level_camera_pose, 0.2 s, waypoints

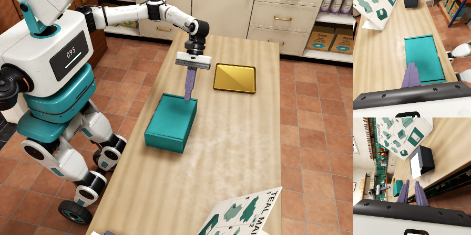R -327 754 241, 78 44 45, -38 90 -22, 19. L 38 754 808, -16 82 -55, -96 -1 27, 0. Base. Camera 889, 0 73 68, 100 1 0
R418688310578544545462590478019 L510689452484582445404499527000 B500500500

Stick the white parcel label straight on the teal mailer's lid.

R420692310580536548469593482019
